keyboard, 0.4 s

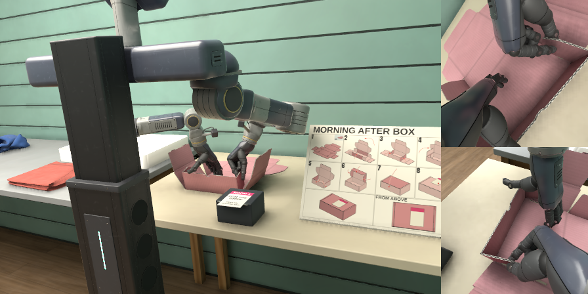R 33 475 1354, 7 85 -52, -86 32 41, 0, tips 13 37 125, 17 48 124, 6 45 62, -10 42 56, -22 42 51. L -104 484 1400, -30 90 -31, -63 -43 -64, 96, tips 15 36 106, 21 -130 107, 4 -128 111, -12 -131 104, -31 -125 84. Base. Camera 532, -2 25 97, 100 8 0

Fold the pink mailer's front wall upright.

R> a1 f1 s2 thumb -4 -21 10 index -3 15 8 L> d2 f25 w10 i2 l1
